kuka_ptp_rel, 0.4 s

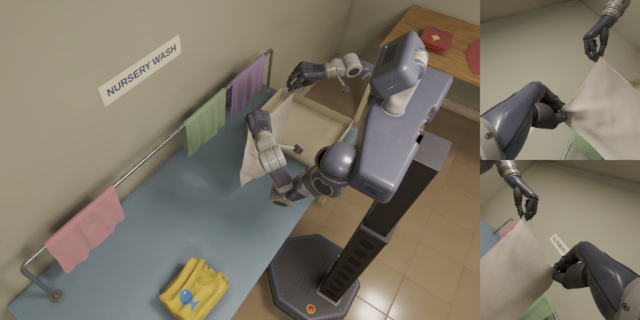R joints 85 67 -72 137 79 -40 -6, 408 -120 1341, 58 36 -73, 42 63 65, 0, tips 16 39 125, 25 48 125, 4 46 125, -10 43 56, -22 42 51. L joints -6 33 31 137 56 -108 -33, 409 122 1344, 58 -36 -73, -43 62 -65, 0, tips 15 -39 125, 25 -49 125, 3 -44 124, -10 -43 56, -22 -42 51. Torso joints 779. Base. Camera -19 852 2218, 34 -51 -79, -81 -58 3

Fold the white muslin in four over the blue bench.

R: GRIP(0.2)
